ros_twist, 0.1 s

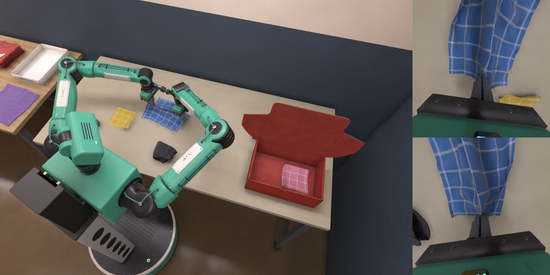R 596 -40 872, -1 0 -100, 99 10 -1, 2. L 578 165 873, -1 0 -100, -100 -10 1, 2. Base. Camera -82 -613 2019, 46 28 -84, 53 -85 1

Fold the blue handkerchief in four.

right_twist: {linear: {x: 0.002, y: -0.003, z: 0.074}, angular: {x: 0.00, y: 0.00, z: 0.00}}
right_gripper: {position: 0.005}
left_twist: {linear: {x: 0.000, y: 0.008, z: 0.069}, angular: {x: 0.00, y: 0.00, z: 0.00}}
left_gripper: {position: 0.003}
cmd_vel: {linear: {x: 0.000, y: 0.000}, angular: {z: 0.00}}
